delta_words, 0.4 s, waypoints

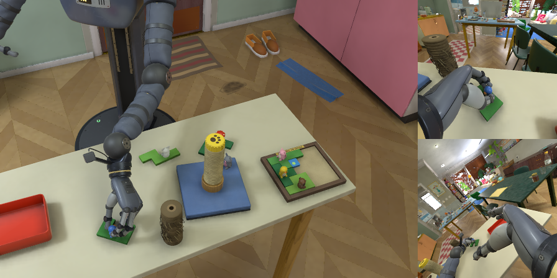R -536 691 909, 82 30 -49, -49 -9 -87, 96, tips 15 -12 123, 21 106 124, 4 106 125, -13 107 122, -28 104 102. L -221 987 597, -37 78 -51, -74 9 67, 18, tips 16 -31 124, 23 -62 124, 6 -65 125, -10 -40 61, -21 -40 55. Base. Camera 1022, 3 73 69, 100 -4 0

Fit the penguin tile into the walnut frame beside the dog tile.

R right 0 L up 2 tipaway 0 close 14t500491497i500502499m499507498r500500497l500500498 B500500500
